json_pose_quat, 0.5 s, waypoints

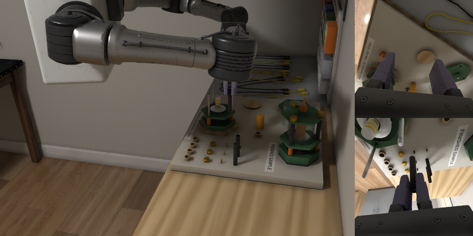R 430 14 195, -6 -29 -95, 97 -22 0, 11. L 467 300 174, 0 0 -100, 99 12 0, 61. Base. Camera 339 -1117 728, -6 87 -48, 100 4 -6
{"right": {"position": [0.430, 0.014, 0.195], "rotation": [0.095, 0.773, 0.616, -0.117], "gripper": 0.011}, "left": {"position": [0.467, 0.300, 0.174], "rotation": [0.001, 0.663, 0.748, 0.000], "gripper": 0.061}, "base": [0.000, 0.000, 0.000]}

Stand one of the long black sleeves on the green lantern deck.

{"right": {"position": [0.382, 0.133, 0.270], "rotation": [0.094, 0.773, 0.616, -0.118], "gripper": 0.007}}
